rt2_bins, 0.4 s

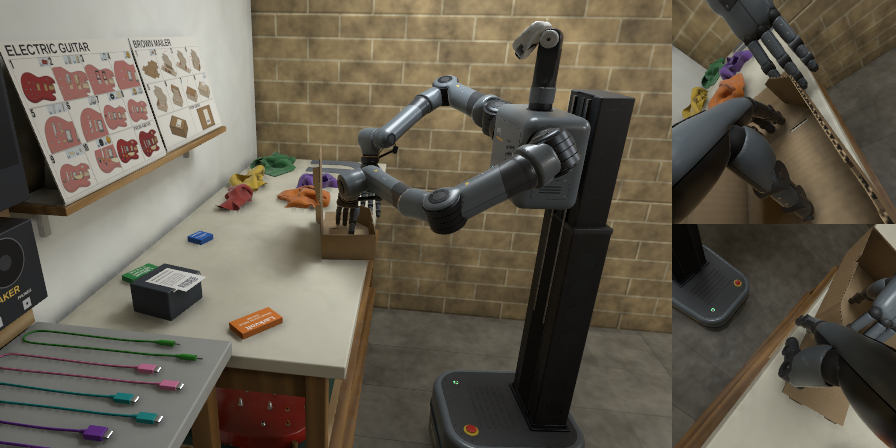R 471 -302 896, -2 -43 -90, 3 90 -43, 50, tips 35 81 90, 33 143 96, 6 153 101, -22 145 96. L 557 -117 856, 5 -3 -100, -6 100 -3, 96, tips 17 13 122, 29 -106 123, 6 -107 125, -18 -107 121. Base. Camera 589 1388 1465, 1 -93 -37, -100 -1 2

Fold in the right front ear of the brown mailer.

0 135 131 128 128 128 128 123 128 128 129 128 128 128 128 128 128 128 128 128 128 128 128 128 128 128 0 128 128 128 128 128 128 128 128 128 128 128 128 128 128 128
